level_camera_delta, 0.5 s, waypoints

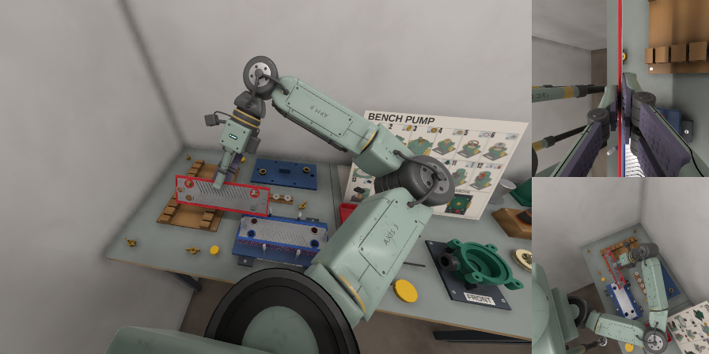R -112 327 283, -43 78 -45, 14 55 83, 3. Base. Camera 518, 0 74 67, 100 0 0

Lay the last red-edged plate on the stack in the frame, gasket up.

R618534475430499511497 B500500500
